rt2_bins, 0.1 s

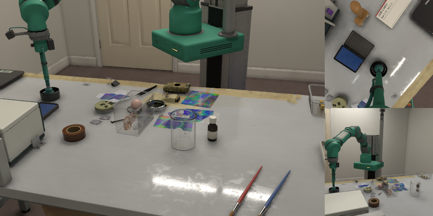R 744 144 20, 0 0 -100, 0 -100 0, 0. Camera 962 1408 539, -43 -79 -44, -87 49 -3

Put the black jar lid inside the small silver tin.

0 128 128 127 128 128 128 255
